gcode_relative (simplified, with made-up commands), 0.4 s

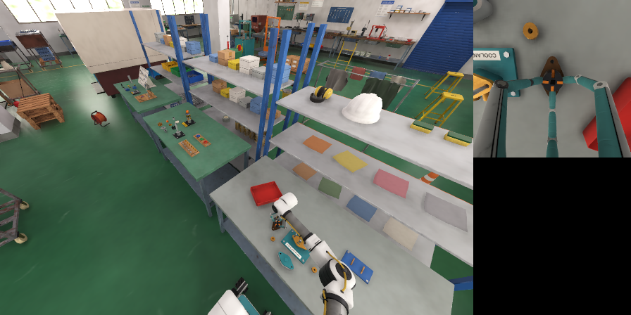R 566 174 885, 0 0 -100, 55 84 0, 35, tips 0 -27 199, 25 16 200, -12 8 196. Base. Camera 38 56 1986, 50 50 -71, 71 -71 0

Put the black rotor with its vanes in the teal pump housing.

G91 G1 X-0.5 Y-7.9 Z44.9 A0.0 B0.0 C0.0 S20.7
